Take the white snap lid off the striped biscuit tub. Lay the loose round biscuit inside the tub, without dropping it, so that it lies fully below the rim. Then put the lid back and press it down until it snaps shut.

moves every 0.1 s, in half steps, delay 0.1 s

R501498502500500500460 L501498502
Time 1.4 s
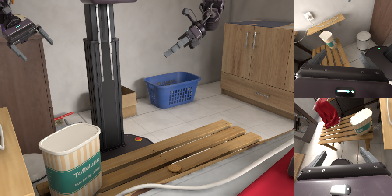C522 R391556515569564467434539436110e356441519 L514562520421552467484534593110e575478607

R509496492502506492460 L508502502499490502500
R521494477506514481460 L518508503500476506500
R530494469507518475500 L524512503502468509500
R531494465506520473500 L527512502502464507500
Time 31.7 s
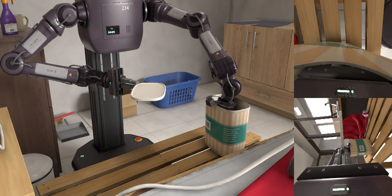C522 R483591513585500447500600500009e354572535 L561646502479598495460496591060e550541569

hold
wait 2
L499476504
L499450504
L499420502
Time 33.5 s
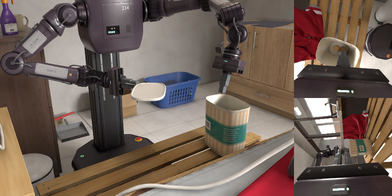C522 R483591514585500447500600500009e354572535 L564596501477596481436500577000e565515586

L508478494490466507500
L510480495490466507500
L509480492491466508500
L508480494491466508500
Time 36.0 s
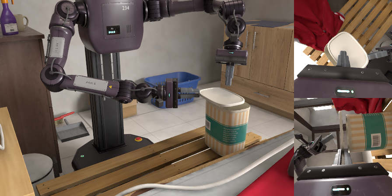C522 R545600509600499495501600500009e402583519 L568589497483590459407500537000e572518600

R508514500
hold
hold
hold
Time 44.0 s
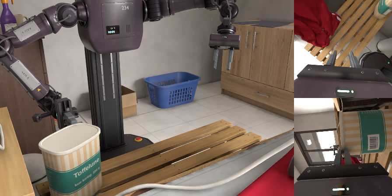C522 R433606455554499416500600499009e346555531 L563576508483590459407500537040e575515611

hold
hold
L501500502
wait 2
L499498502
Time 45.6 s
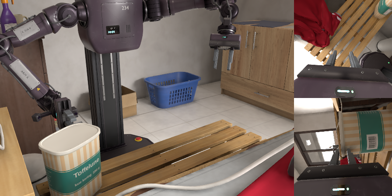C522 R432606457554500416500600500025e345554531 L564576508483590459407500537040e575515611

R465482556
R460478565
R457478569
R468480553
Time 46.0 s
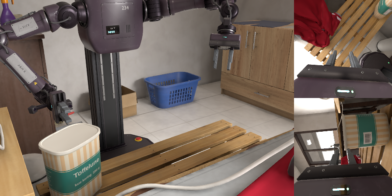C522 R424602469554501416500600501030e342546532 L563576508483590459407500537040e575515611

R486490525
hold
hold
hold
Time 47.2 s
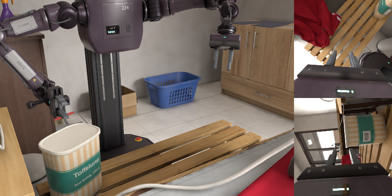C522 R421601474554500416500600500041e341542532 L563576508483590459407500537040e575515611

hold
hold
hold
hold
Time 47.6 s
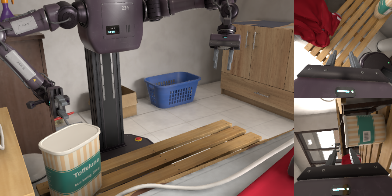C522 R421601474554500416500600500041e341542532 L563576508483590459407500537040e575515611

hold
hold
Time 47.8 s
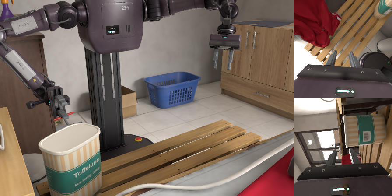C522 R421601474554500416500600500041e341542532 L563576508483590459407500537040e575515611

hold
hold
hold
hold
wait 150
done
